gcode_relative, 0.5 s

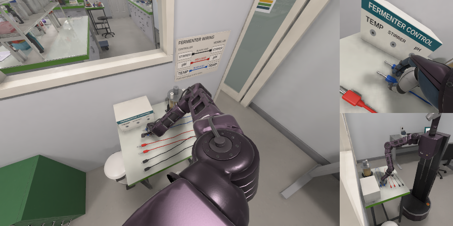R 463 -249 22, 10 20 -97, 88 -48 0, 24, tips 13 21 104, 20 58 105, 5 58 105, -8 34 56, -18 33 50. Base. Head -48 51. Camera 103 -59 703, 42 -47 -77, -74 -67 0

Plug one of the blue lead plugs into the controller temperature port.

G91 G1 X0.3 Y0.9 Z-5.9 A0.0 B0.0 C0.0 S18.6
M100 (thumb) 0.0 2.3 0.4
M100 (index) 0.0 -5.6 0.1
M100 (middle) 0.0 -4.7 -0.1
